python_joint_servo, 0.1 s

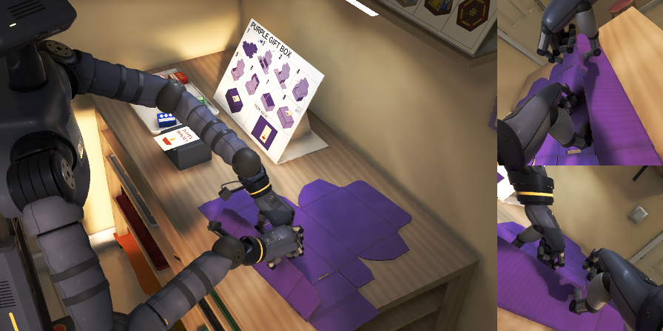R joints 15 39 -32 106 22 -34 21, 576 -167 56, 43 18 -88, 81 36 47, 28, tips 16 17 106, 16 77 107, 6 44 74, -10 40 66, -21 40 60. L joints 60 15 -84 76 54 -44 14, 563 -65 -1, 1 -1 -100, -61 79 -1, 28, tips 16 -17 107, 16 -77 108, 6 -44 74, -10 -40 66, -21 -39 60. Torso joints 706. Base. Camera 264 -1206 1178, 16 77 -62, 98 -20 0
right.servo_j([0.267, 0.676, -0.561, 1.859, 0.379, -0.596, 0.367])
right.gripper.move(0.028)
right.move_thumb(0.016, 0.017, 0.106)
right.move_index(0.016, 0.077, 0.107)
right.move_middle(0.006, 0.044, 0.074)
right.move_ring(-0.010, 0.040, 0.066)
right.move_little(-0.021, 0.040, 0.060)
left.servo_j([1.053, 0.257, -1.471, 1.326, 0.947, -0.772, 0.239])
left.gripper.move(0.028)
left.move_thumb(0.016, -0.017, 0.107)
left.move_index(0.016, -0.077, 0.108)
left.move_middle(0.006, -0.044, 0.074)
left.move_ring(-0.010, -0.040, 0.066)
left.move_little(-0.021, -0.039, 0.060)
torso.move(0.706)
base.move(0.000, 0.000, 0.000)

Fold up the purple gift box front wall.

right.servo_j([0.303, 0.695, -0.583, 1.867, 0.427, -0.672, 0.363])
right.gripper.move(0.031)
right.move_thumb(0.015, 0.013, 0.107)
right.move_index(0.016, 0.079, 0.108)
right.move_middle(0.006, 0.044, 0.075)
right.move_little(-0.021, 0.040, 0.059)
left.servo_j([1.035, 0.251, -1.481, 1.302, 0.948, -0.757, 0.229])
left.gripper.move(0.031)
left.move_thumb(0.019, -0.014, 0.107)
left.move_index(0.016, -0.077, 0.109)
left.move_little(-0.021, -0.039, 0.059)
